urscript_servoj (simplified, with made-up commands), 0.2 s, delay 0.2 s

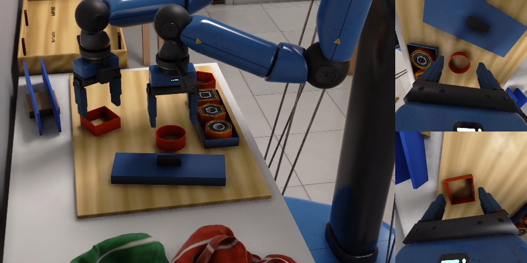R joints -21 30 63 0 -93 -96, 575 -24 794, 0 0 -100, -89 -46 0, 78. L joints -17 1 108 0 -109 -73, 422 110 822, 0 0 -100, 100 0 0, 78. Torso joints 673. Base. Camera 611 1307 1550, -17 -83 -53, -98 19 2
right: servoj([-0.3710, 0.5206, 1.0956, -0.0022, -1.6192, -1.6768])
right: rq_move(42)
left: servoj([-0.3022, 0.0238, 1.8859, -0.0010, -1.9092, -1.2658])
left: rq_move(43)
set_torso([0.673])
set_base([0.000, 0.000, 0.0000])

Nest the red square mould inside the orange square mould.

right: servoj([-0.3710, 0.5202, 1.0912, -0.0026, -1.6111, -1.6746])
set_base([0.000, 0.000, -0.0002])
